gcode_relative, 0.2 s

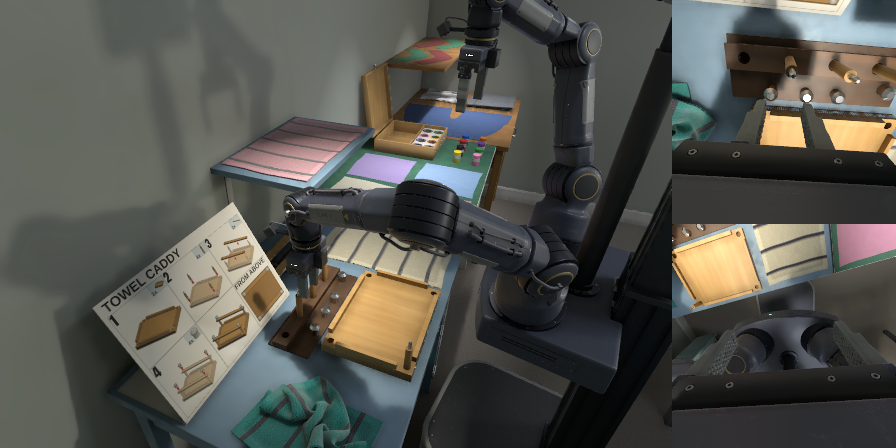R 309 -6 517, 0 0 -100, 0 -100 0, 110. L 504 376 133, -1 -1 -100, 17 -99 1, 40. Base. Camera 30 962 794, 47 -70 -54, -83 -56 0

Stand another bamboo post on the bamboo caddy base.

T2 G91 G1 X20.1 Y0.3 Z-8.1
